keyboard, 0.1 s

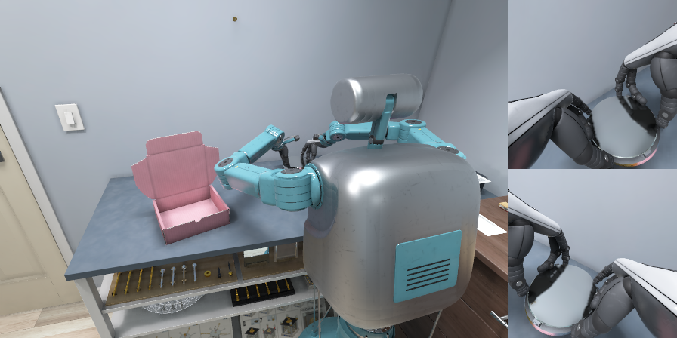R 244 591 1174, -35 93 -9, -22 1 97, 52, tips 12 -1 124, 14 94 125, 6 39 110. L 151 590 1158, 36 93 3, 10 -1 -100, 52, tips 13 1 124, 14 -93 125, 5 -39 109. Base. Camera 644, 0 48 88, 100 1 0

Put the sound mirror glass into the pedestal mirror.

R> d1 z3 L> a1 z3
